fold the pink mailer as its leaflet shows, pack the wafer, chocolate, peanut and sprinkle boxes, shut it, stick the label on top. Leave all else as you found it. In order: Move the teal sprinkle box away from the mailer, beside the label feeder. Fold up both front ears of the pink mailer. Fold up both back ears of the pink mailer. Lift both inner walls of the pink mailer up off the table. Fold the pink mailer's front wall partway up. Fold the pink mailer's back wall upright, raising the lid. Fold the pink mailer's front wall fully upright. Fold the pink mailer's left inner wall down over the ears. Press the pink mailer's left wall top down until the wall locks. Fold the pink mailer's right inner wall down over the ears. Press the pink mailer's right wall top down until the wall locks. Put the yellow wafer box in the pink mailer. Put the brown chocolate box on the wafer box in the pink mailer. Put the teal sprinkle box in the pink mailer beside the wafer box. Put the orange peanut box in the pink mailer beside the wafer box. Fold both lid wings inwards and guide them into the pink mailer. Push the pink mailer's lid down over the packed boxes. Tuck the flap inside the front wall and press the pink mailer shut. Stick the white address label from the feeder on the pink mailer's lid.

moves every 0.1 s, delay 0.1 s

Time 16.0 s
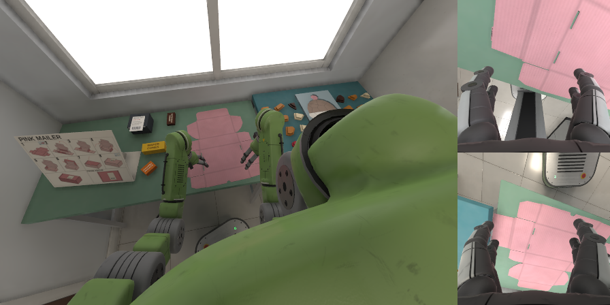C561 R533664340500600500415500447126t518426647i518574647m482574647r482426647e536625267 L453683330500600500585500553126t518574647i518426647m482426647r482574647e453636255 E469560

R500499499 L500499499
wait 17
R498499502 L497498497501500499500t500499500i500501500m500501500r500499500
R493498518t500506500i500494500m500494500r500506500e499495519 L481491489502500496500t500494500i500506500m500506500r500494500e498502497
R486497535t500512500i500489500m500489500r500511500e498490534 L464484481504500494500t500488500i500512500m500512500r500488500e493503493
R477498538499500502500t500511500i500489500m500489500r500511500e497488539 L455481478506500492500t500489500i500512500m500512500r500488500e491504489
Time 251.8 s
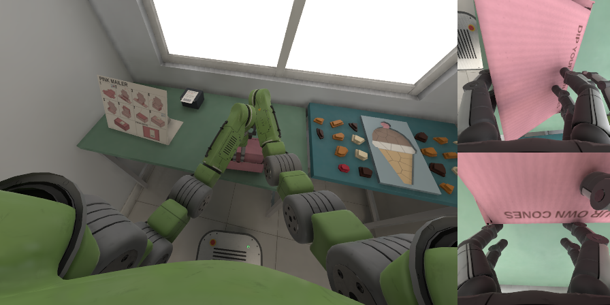C558 R530669388501600508400500510098t518442646i518556647m482557647r482443647e541611306 L511659360501599515508485598104t518554650i518434648m482433648r482546651e473613284 E506558

Ri500504499 Lt500501500i500515503m500516504r500502500
R500499498500500500500 L500499499500500500500t500498500i500517503m500519504r500497500
Rt501501500 Lt500497500i500519503m500520504r500495500
Lt500494499i500523501m500524501r500490498
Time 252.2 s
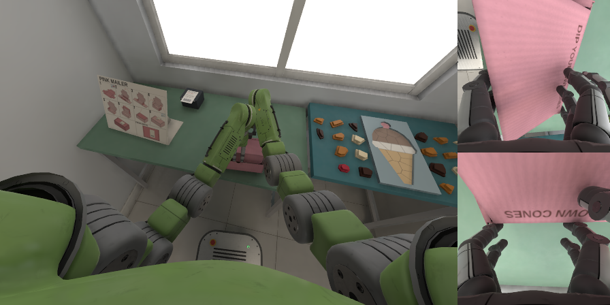C558 R530669388501600508401501511099t519442647i518557646m482557647r482443647e541611306 L511659360501599515508485599102t518557650i518439649m482438649r482551651e473613285 E506558

L500499500t500491499i500518500m500520500r500489499
Rt500501500 Lt500490499i500517499m500519499r500489498
Ri500503500 Lt500488498i500518497m500520497r500487497
Lt500486497i500520495m500522495r500484495
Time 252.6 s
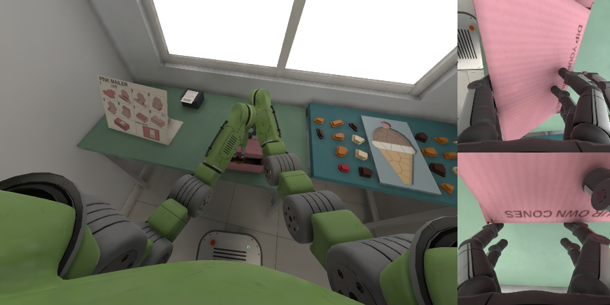C558 R530669388501600508401501510098t519443647i518557646m482557647r482443647e541611306 L511659360501599515508485599075t518547649i518456649m482455649r482539649e473613285 E506558

Lt500482496i500524494m500525494r500480494
Lt500509499i500486499m500487499r500515499
Rt499500500 Lt500515500i500478500m500479500r500520499
Lt500519500i500473499m500475500r500523499
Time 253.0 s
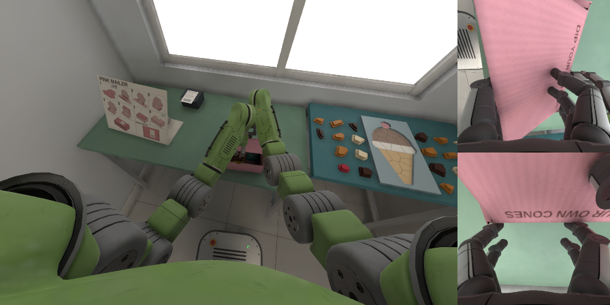C558 R530669388501600508401500510099t519443647i518558647m482557647r482443647e541611306 L511659360501599516508484598060t518539646i518463647m482462647r482538647e473613284 E506558

Lt500506500i500484498m500486498r500509499
R499499498t500499500 Lm500494499r500499500
Lt500498501i500498500m500499500
Ri500502500 Lt500498500i500502500m500504501r500496501
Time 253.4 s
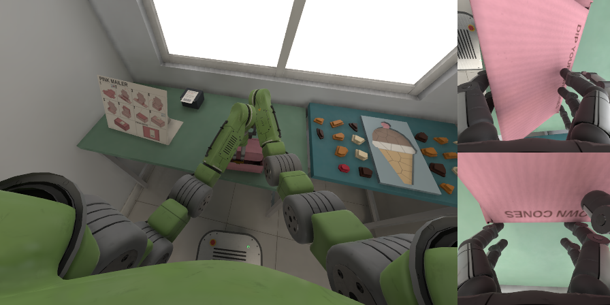C558 R530669388501600508400500510099t518443647i518558647m482557647r482443647e541611306 L511659360501599515508485599094t518550646i518441645m482440645r482552646e473613285 E506558

Lt500499500i500505501m500507501
Ri500501500 Li500507501m500509501
Li500508501m500511501
Ri500501499 Li500508501m500511502
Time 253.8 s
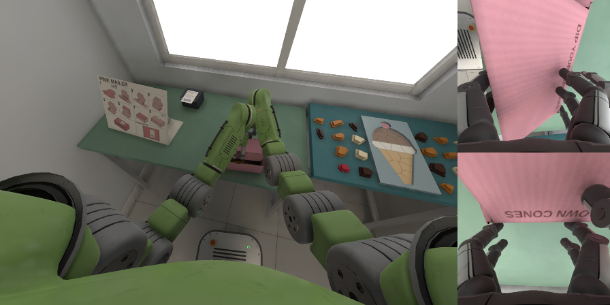C558 R530669388501600508400500510100t518442647i518558647m482557647r482443647e541611306 L511659360501599515508485599089t518549647i518444646m482443645r482549647e473613285 E506558

Li500508501m500511502
Li500507501m500510501
Li500506501m500509501
Lm500508500
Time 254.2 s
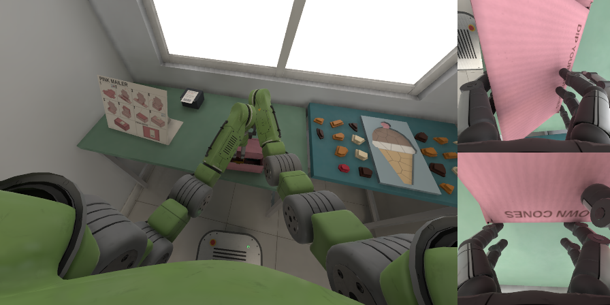C558 R530669388501600508400500510099t518442647i518558646m482557647r482443647e541611306 L511659360501599515508485599082t518549647i518451647m482450647r482549647e473613285 E506558

Ri500501500 Li500504500
hold
Li500502500
Li500501500
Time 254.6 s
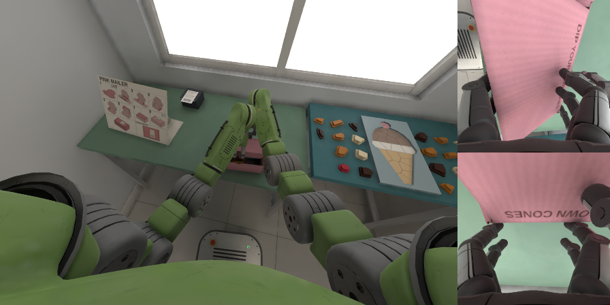C558 R530669388501600508400500510099t518442647i518558646m482557647r482443647e541611306 L511659360501599515508485599080t518549647i518453647m482452647r482549647e473613285 E506558

L499500498502500500500t500496500m500502500r500497500
L497501492505502499500t500495500i500507500m500508500r500493500
L496503487508503499500t500485499i500522498m500522498r500479498
L497506487510502499500t500476497i500537493m500537493r500465494
